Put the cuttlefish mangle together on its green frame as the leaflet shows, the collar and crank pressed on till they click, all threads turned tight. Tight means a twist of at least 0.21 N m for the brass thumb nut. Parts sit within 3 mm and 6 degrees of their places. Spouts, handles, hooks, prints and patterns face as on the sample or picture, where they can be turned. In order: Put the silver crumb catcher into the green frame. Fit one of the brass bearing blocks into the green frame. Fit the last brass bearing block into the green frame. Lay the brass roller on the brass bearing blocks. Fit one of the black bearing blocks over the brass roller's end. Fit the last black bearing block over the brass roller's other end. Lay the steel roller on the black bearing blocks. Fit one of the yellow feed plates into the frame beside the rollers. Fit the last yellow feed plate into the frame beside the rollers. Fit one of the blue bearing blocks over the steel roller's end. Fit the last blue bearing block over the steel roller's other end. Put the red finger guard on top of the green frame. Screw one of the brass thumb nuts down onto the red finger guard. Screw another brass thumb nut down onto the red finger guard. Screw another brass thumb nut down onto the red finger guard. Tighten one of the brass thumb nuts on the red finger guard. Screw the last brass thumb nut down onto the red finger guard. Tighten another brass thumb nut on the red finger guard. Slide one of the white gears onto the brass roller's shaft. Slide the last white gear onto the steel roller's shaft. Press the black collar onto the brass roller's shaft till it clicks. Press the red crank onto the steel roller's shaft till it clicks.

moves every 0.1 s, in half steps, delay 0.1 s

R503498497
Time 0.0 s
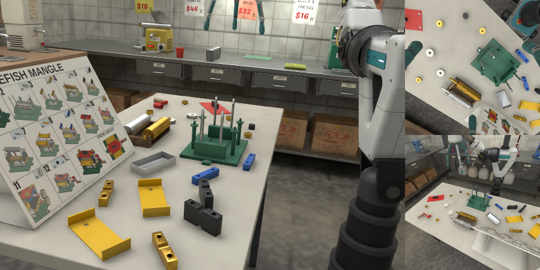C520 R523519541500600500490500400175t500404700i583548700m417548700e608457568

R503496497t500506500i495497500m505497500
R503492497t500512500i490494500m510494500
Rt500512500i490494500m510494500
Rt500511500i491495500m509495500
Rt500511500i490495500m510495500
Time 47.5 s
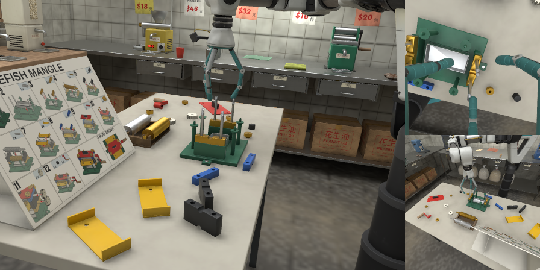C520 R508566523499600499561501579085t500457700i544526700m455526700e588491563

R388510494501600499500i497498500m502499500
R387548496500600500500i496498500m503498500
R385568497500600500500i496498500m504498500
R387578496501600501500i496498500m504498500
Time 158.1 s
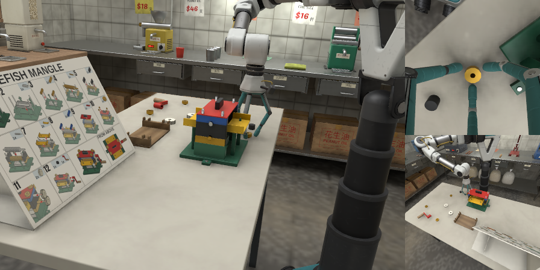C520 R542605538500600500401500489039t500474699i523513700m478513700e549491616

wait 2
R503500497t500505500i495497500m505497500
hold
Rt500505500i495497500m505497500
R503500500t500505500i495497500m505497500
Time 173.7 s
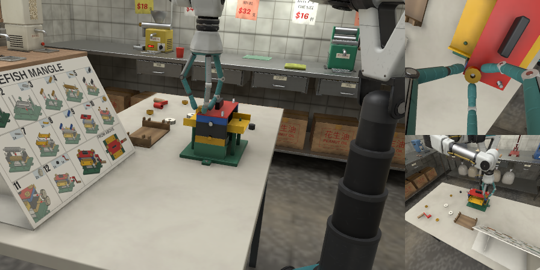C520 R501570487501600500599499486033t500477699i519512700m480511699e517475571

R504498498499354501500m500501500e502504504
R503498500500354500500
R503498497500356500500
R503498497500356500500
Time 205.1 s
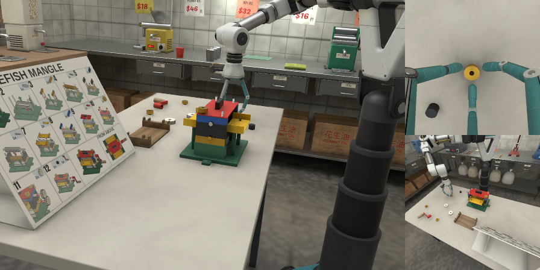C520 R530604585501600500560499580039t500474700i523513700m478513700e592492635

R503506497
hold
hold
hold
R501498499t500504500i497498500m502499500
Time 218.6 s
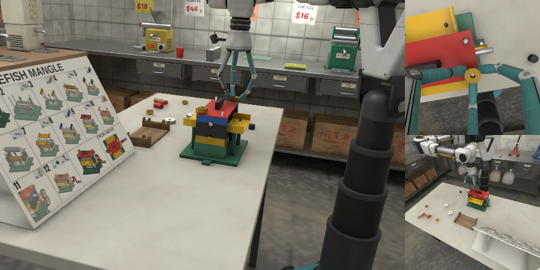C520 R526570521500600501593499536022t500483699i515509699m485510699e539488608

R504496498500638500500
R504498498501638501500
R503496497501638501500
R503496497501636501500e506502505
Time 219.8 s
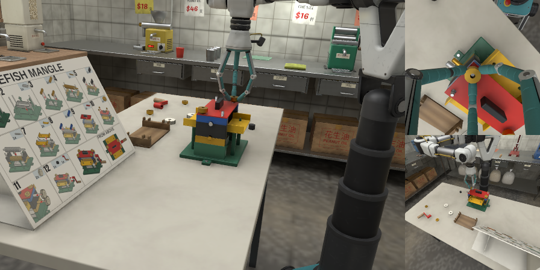C520 R526570522501600501494501400022t500483699i515509699m485509699e540489608

R503496497499494501500t500509497i486493494m513492495
R503496497500484500500t500503499i495497498m504497498
R503496497500466500500t500499500i501500500m499500500
R501496499500446500500t500499500i501501500m499501500
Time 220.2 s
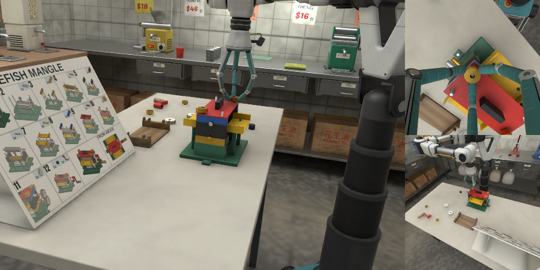C520 R526570521501600500503500400024t500482699i515510699m483509699e540489608

R501498499500414500500t500499500i502501500m499502500
R503498500500386500500t500499500i502501500m498502500e506494505
R504498498500368500500t500498500i502501500
R503498497500362500500i502501500
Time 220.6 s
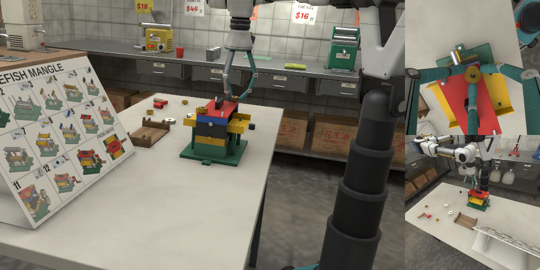C520 R526570522500600500561500421029t500480699i518511699m482511699e540489608

R503498497500360500500t500498500m499501500
R504498498500360500500i501500500m499501500e506498505
R504498498500360500500t500499500
R503498497500360500500i501500500
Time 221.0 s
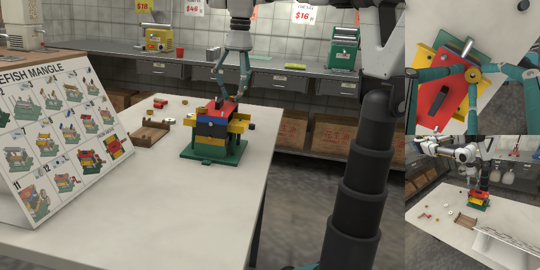C520 R526570521500600501600500495032t500478699i519512699m481512699e539489608

R503498497500360500500t500499500m499500500e504496504
R501498499500360500500
R504496498500360500500
R504496498499362499500e507492507
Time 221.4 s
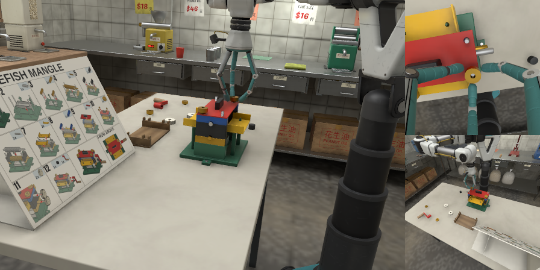C520 R526570521500600501568499573034t500477699i520512699m480512699e539488607

R504498498499362499500
R503498497499360499500
R503498497500360500500
R503498497500360500500
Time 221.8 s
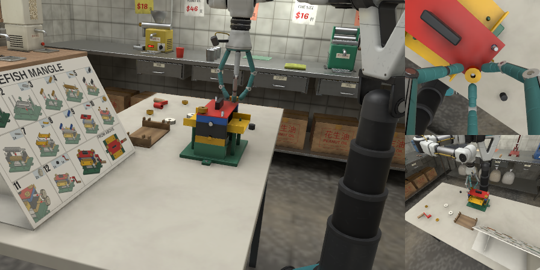C520 R526570521500600500488500599034t500477699i520512699m480512699e539487607

R504498498500360500500e506498505
R503498500500360500500
R503496500500360500500
R503496500499360499500e509494508
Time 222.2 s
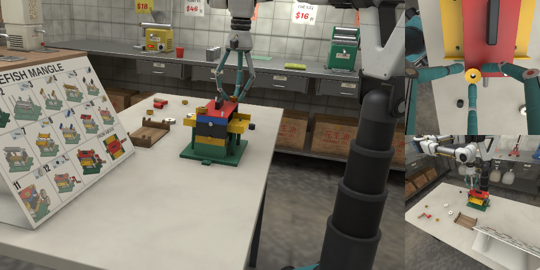C520 R526570521500600501417500555034t500477699i520512699m480512699e539487607

R504498498499362499500
R503498497500362500500
R503500500500360500500
R503498500500360500500
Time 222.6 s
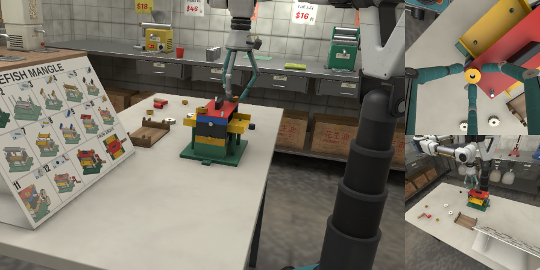C520 R526570521500600500404500473034t500477699i520512699m480512699e539487608

R503498500500360500500e507496507
R501498499500368500500
R503498497500408500500
hold
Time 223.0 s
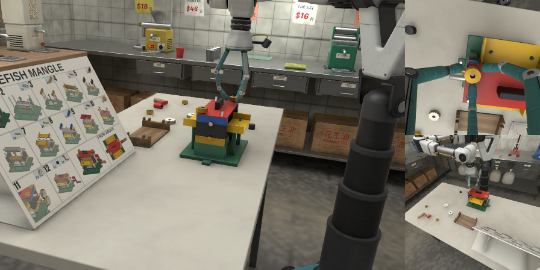C520 R526570521500600500451500413034t500477699i520512699m480512699e539486608

hold
hold
hold
R501496499500502500500t500504500i496498500m504498500
R501496499500506500500
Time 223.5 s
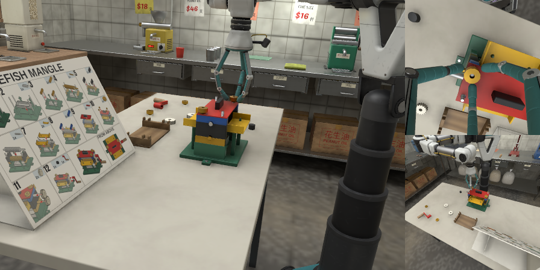C520 R526570521500600500455500410032t500478699i519512699m480511699e539486608

R503496500501510501500t500504500i496498500
R503498500501516501500t500504500i496497500m503498500
R504498498500534500500t500504500m504498500
R503498497500556500500t500506498i491495497m508495497
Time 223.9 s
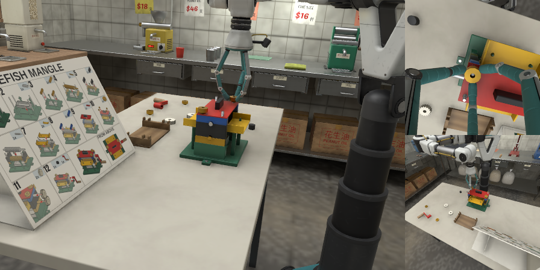C520 R526570521500600500446500416024t500482700i516509700m484510700e539486608

R503498497500590500500t500513495i482490493m518489493e504496504
R503498497500618500500t500516494i478488491m521486491
R504498498500636500500t500512496i482491493m516489494
R504498498500642500500i483492493
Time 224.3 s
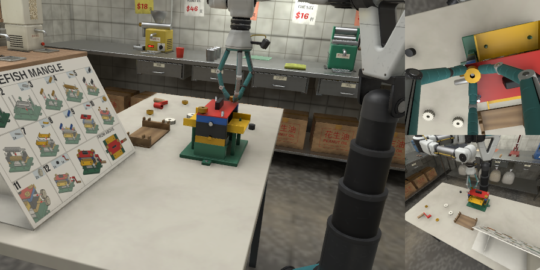C520 R526570521500600500406500466022t500483699i515508699m485509699e539486608

R504498498501644501500
R503498497501646501500m516489493e503498503
R503498497501646501500
R503498497500644500500
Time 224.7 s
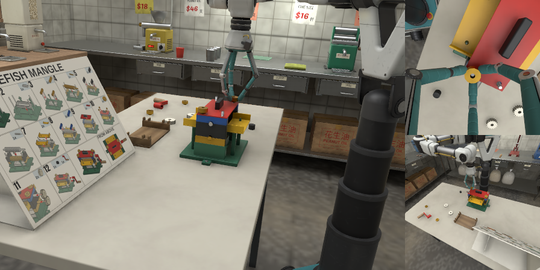C520 R526570521500600501415500552022t500483698i515509699m485509699e539487607

R503498497500644500500
R503498497500644500500
R503498497501646501500
R503498497500646503500e507498507
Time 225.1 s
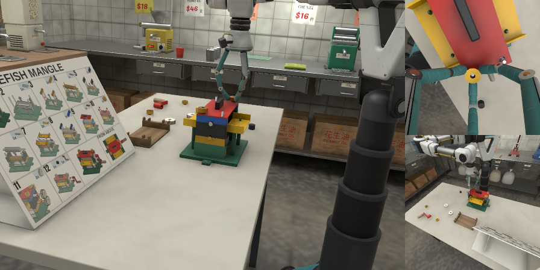C520 R526570521501600500487500599022t500483698i515509699m485510699e539488607

R504498498500646503500i482491493
R503498497501644501500
R503498497500644500500i482492493
R503498497500644500500t500512496i481491493m516488493
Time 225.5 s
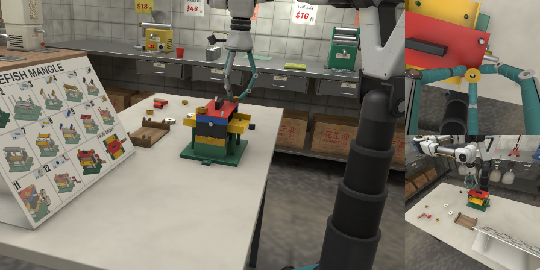C520 R526570521500600501569499572022t500483698i515509699m486510699e539488607

R503496497500646500500t500513496i479490492m517487493e509500511
R504498498501646501500t500515495i476489491m520485491
R503498497501646501500t500518494i474487489m522484490
R503498497501644501500t500515495i478490491m519487492
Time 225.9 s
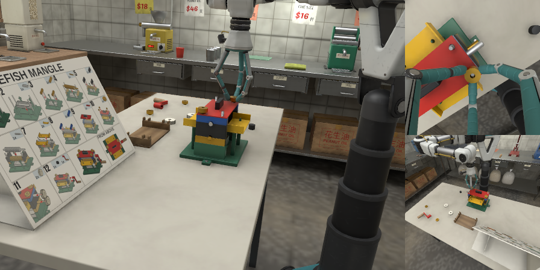C520 R526570521500600501600500490021t500483698i515509699m485509699e539489607

R503498497500644500500t500517494i476488490m521486490e507500507
R504498498500644500500t500518494i474488490m523485490
R503496497501646501500
R504498498501638501500i475488489
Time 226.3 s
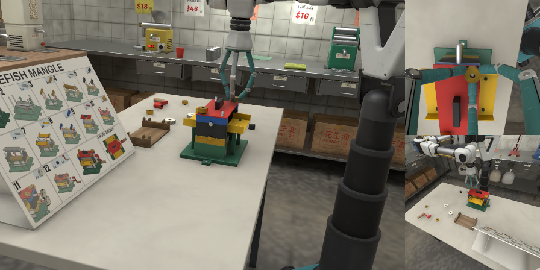C520 R526570522500600500555500416021t500483698i514509699m485509699e539489608

R503498497500596500500t500515495i479490492m519487492
Rt500512497i483492494m515489494
R501498499500514500500
Rt500512496m516490494
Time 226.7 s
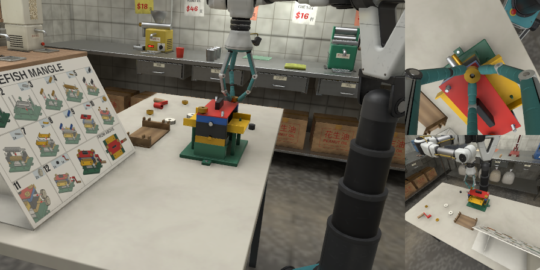C520 R526570521501600500516500401022t500482699i514509699m485508699e540490608

hold
Rt500509497i487494496m512493496
R504498498500494500500t500503500i496498499m504497499
R503498497500486500500t500499500i501500500m499500500
R503498497500466500500t500499500i501501500m499500500e506492508
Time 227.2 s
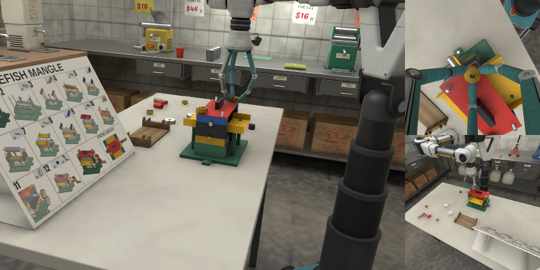C520 R526570521501600500518500402023t500482699i515509699m484509699e540490608

R501498499500446500500t500498500i501501500m499501500
R503498500500414500500t500498500i502501500m498501500
R503498500500388500500t500498500m498502500
R504498498500370500500i502500500
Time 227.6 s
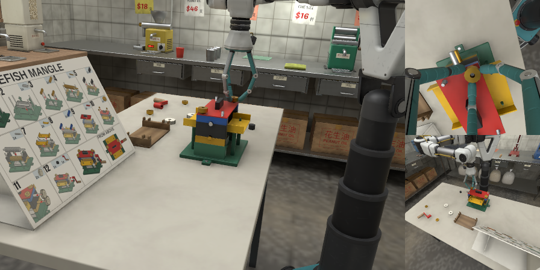C520 R526570521501600500553500416029t500479699i517511699m482510699e540489608

R503498497500366500500t500499500e504496504
R503496497500364500500t500499500i502501500m499501500
R501496499500364500500
R501498499500364500500t500499500
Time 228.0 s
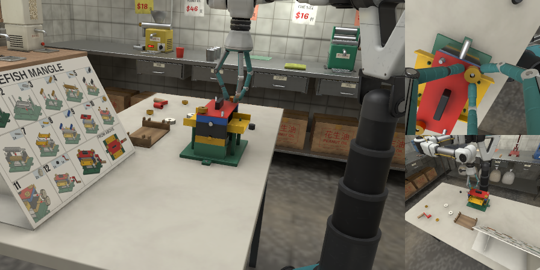C520 R526570521500600501598500482032t500478699i519511699m480511699e539489607

R503498497500364500500e506496508
R503498497500364500500
R503498497499362499500
R504498498499362499500e507492507
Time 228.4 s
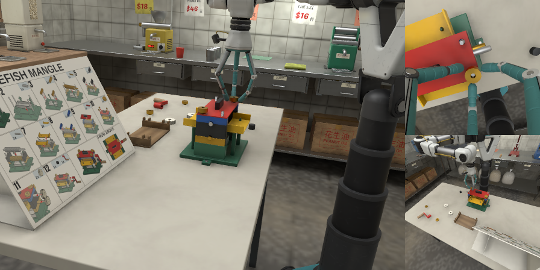C520 R526570521500600501579499562034t500477699i520512699m480511699e539488607

R504498498500364500500
R504496498500364500500
R503498497500364500500
R503498497499364499500
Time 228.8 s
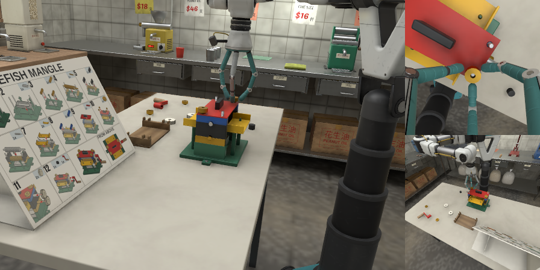C520 R526570521500600501505499600034t500477699i520512699m480511699e539487607

R503498500499364499500
R504498498500364500500e506496505
R504498498500364500500
R504498498500364500500
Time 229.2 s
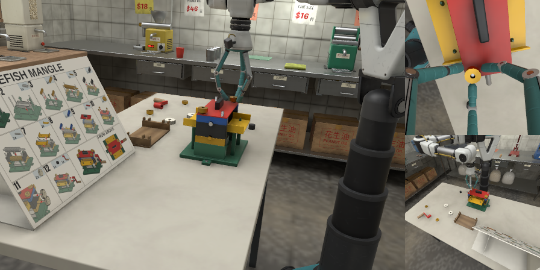C520 R526570521500600500429500570034t500477699i520512699m480511699e539487607

R503496500500364500500
R503498500500364500500e506492505
R501498499500362500500
R503498497500362500500
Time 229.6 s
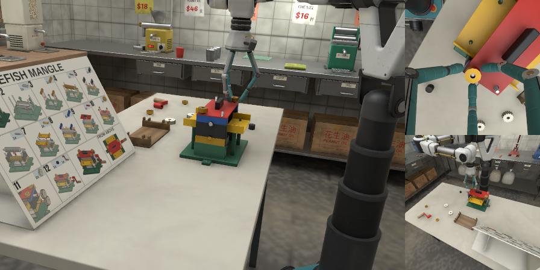C520 R526570521500600500400500494034t500477699i520512699m480511699e539486607

R501498499500372500500
R503498500500412500500
R503496500501456499500
hold
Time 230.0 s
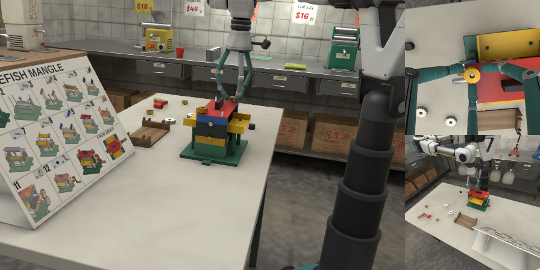C520 R526570521500600500427500432034t500477699i520512699m480511699e539487608

hold
R503498497500500500500
Rt500502500i498499500m502499500
R504498498500502500500t500504500i496497500m504498500
R503498500500506500500
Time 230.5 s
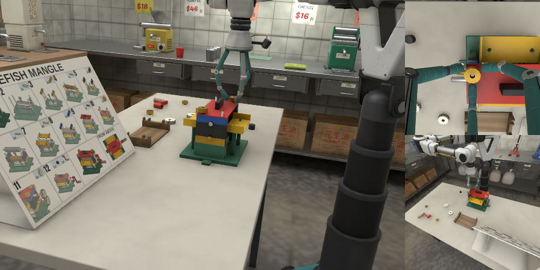C520 R526570521501600501429501430031t500478699i519511699m481511699e539487607

R503498500500510500500t500504500i496498500m504498500
R501498499500518500500t500504500i497498500m499500500
R503498497500534500500t500503499i494497498m505497498
R503498497501556501500t500510496i485492494m515491494
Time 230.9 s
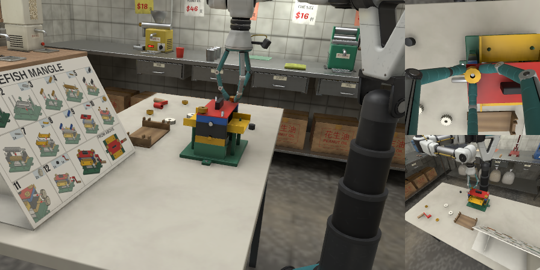C520 R526570521501600500423501436025t500482699i516509700m483510700e539487608

R503498497500588503500t500513495i481491492m519489493e506496505
R503498497500616503500m517489494
R503498497500632500500
R503498497500640500500i482492494
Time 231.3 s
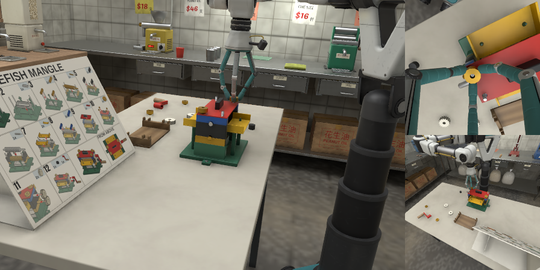C520 R526570521500600500401500487022t500483698i515508699m485509699e539487607

R503498497500642500500
R503498497501642501500e506502508
R503496497501642501500
R503498497501640501500
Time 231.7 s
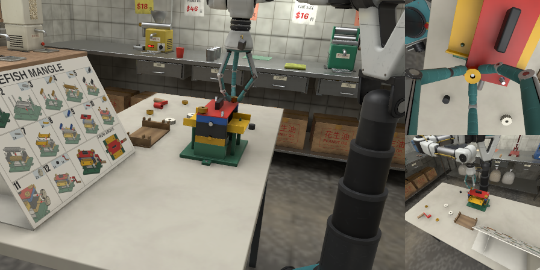C520 R526570521500600501426500567022t500483698i515508699m485510699e539487607

R503498497499640501500e509498508
R503498497499642501500
R503496497500642500500
R503498497500642500500
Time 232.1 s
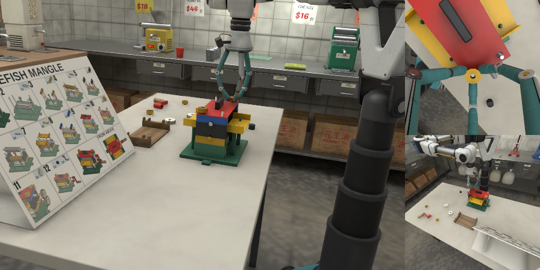C520 R526570521500600500504500600022t500484698i515508699m485510699e539488607

R503498497501642501500t500513496i478490492m519487492
R504498498501642501500t500515495i476488490m522485490e506498505
R503498497501642501500t500517494i473487488m524483489
R503498497500642500500
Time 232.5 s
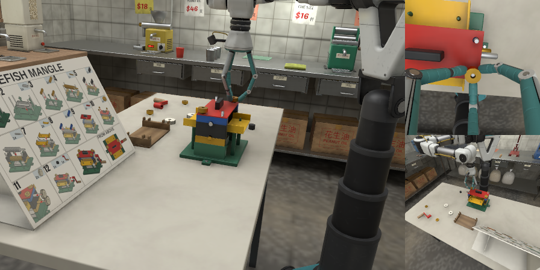C520 R526570521500600501580499561021t500484698i516508699m486510699e539488607

R503498497500642500500t500515495i475489490m521485491
R503496497500642500500t500517495i473488489m523484490
R503496497501642501500e506502505
R503498497501640501500t500517494
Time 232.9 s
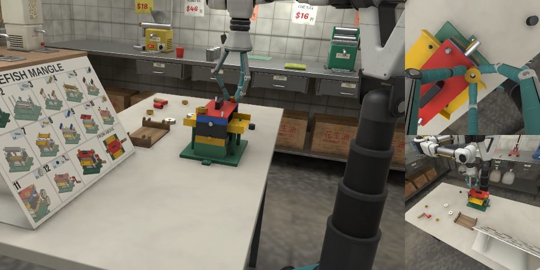C520 R526570521501600500597499477021t500483698i516508699m486509699e539489607

R503498497501640501500
R504498498501642501500e507502507
R504498498501642501500
R503498497500634503500
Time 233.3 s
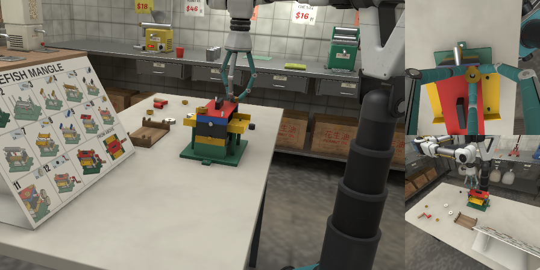C520 R526570522500600501545500411021t500483698i515508699m485509699e539489607

R503498497499592501500
R501498499500548500500
hold
hold
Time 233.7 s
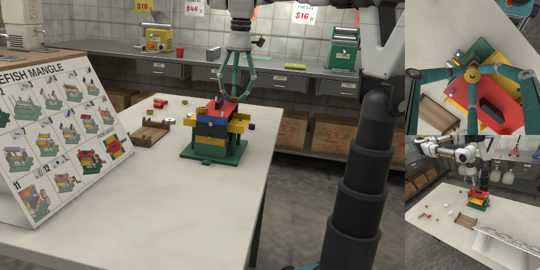C520 R526570521500600500495500400021t500483698i515508699m485509699e539490607

hold
R503496497499494501500t500513496i479492492m517489493
R503498497500484500500t500504499i493497498m506496498
R501498499500466500500t500499500i501500500m500501500
